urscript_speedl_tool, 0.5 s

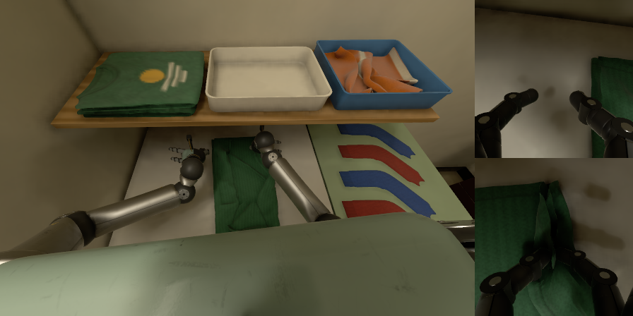R 116 711 488, 5 88 46, 100 -7 2, 3, tips 0 -13 145, 23 103 129, 0 8 147, -23 103 129. L -194 636 422, -19 64 74, 98 8 18, 34, tips 0 27 145, 23 -103 129, 0 -25 146, -23 -102 129. Base. Head -6 59. Camera 1486, 0 86 52, 100 0 0

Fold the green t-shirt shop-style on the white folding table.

speedl(in_tool([0.000, 0.004, -0.001, -0.02, 0.00, -0.01]), a=5) # right
rq_move(254) # right
set_thumb([0.000, 0.057, -0.036]) # right
set_index([0.000, -0.012, 0.010]) # right
set_middle([0.000, -0.081, -0.064]) # right
set_ring([0.000, -0.013, 0.010]) # right
speedl(in_tool([0.000, 0.000, 0.000, 0.00, 0.00, 0.00]), a=5) # left
rq_move(186) # left
set_thumb([0.000, 0.000, 0.000]) # left
set_index([0.000, 0.000, 0.000]) # left
set_middle([0.000, 0.000, 0.000]) # left
set_ring([0.000, 0.000, 0.000]) # left
set_base([0.000, 0.000, 0.000])
set_head([0.00, 0.00])
